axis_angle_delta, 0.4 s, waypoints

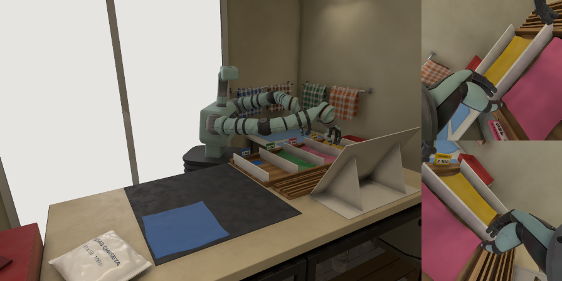R 686 -208 100, -3 -3 -100, 72 70 -4, 18, tips 13 24 104, 18 55 106, 3 54 105. L 547 -67 101, -4 -3 -100, -80 -60 5, 18, tips 13 -24 105, 17 -55 105, 3 -54 105. Base. Camera 548 -1708 589, -31 90 -31, 95 31 -5

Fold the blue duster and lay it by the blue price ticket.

right position: 0.0 -0.1 0.2; rotation: -0.84 0.52 -0.14 0.4; gripper: 1.9; thumb: -0.1 -0.1 0.0; index: 0.0 0.0 -0.1; middle: 0.0 0.1 0.0
left position: -0.1 -0.1 0.1; rotation: 0.19 0.98 -0.09 0.1; gripper: 1.9; thumb: 0.0 0.1 0.0; index: 0.0 -0.1 0.0; middle: 0.0 0.0 0.0
base: 0.0 0.0 0.0
